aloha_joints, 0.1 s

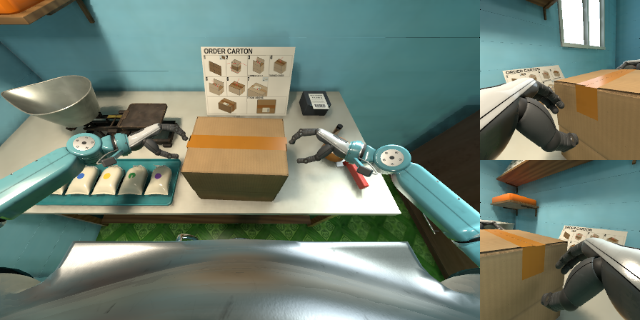R joints 2 53 -14 114 103 -34 -15, 413 -185 183, 2 73 -68, 87 32 37, 49, tips 16 15 125, 21 79 125, 4 79 126. L joints 17 63 -32 106 128 -32 -34, 428 200 183, -4 -73 -68, -84 39 -37, 50, tips 15 -15 124, 21 -79 125, 4 -80 125. Torso joints 367. Base. Head 0 58. Camera 117 0 608, 52 0 -85, 0 -100 0
[0.293, 1.097, -0.557, 1.849, 2.228, -0.553, -0.598, 0.52, 0.015, -0.015, 0.124, 0.021, -0.079, 0.125, 0.004, -0.080, 0.125, 0.032, 0.933, -0.244, 1.992, 1.795, -0.589, -0.269, 0.51, 0.016, 0.015, 0.125, 0.021, 0.079, 0.125, 0.004, 0.079, 0.126, 0.367, 0.000, 0.000, 0.000, 0.001, 1.021]

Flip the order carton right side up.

[0.123, 0.888, -0.356, 1.699, 2.447, -0.735, -0.822, 0.52, 0.015, -0.015, 0.124, 0.021, -0.080, 0.125, 0.004, -0.079, 0.125, -0.057, 0.700, -0.110, 1.846, 2.092, -0.733, -0.583, 0.52, 0.016, 0.014, 0.125, 0.021, 0.079, 0.125, 0.004, 0.079, 0.126, 0.367, 0.000, 0.000, 0.000, 0.000, 1.020]
